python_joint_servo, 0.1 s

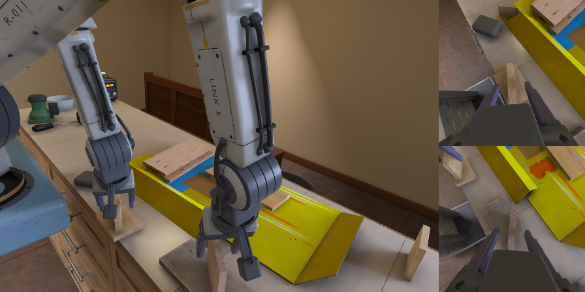R joints 46 40 125 53 31 -151, 579 -350 112, 23 35 -91, 83 -56 0, 56. L joints -62 52 111 -38 42 160, 521 -53 72, 22 46 -86, 90 -43 0, 56. Torso joints 879. Camera 290 -596 494, 68 62 -40, 70 -71 8
right.servo_j([0.800, 0.706, 2.184, 0.922, 0.539, -2.641])
right.gripper.move(0.056)
left.servo_j([-1.076, 0.913, 1.946, -0.656, 0.732, 2.796])
left.gripper.move(0.056)
torso.move(0.879)

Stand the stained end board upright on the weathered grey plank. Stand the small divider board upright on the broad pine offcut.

right.servo_j([0.817, 0.563, 2.189, 0.756, 0.635, -2.461])
left.servo_j([-1.090, 0.784, 1.964, -0.580, 0.827, 2.709])
